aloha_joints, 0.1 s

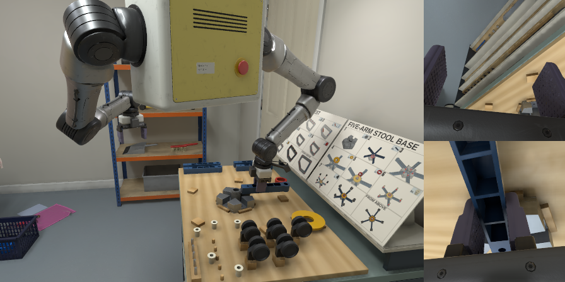R joints -22 70 -61 123 -4 -55 23, 76 -360 912, 14 -8 -99, -85 50 -16, 25. L joints 46 4 -56 77 39 -101 54, 531 -15 1075, 0 0 -100, 0 -100 0, 94. Torso joints 600. Base. Camera -571 409 1406, 75 -60 -29, -62 -78 1
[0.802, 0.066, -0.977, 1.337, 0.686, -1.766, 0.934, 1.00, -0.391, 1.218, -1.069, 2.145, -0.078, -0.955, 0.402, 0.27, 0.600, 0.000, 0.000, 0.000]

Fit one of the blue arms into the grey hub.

[0.802, 0.066, -0.977, 1.337, 0.686, -1.766, 0.934, 1.00, -0.388, 1.208, -1.070, 2.128, -0.077, -0.947, 0.397, 0.01, 0.600, 0.000, 0.000, 0.000]
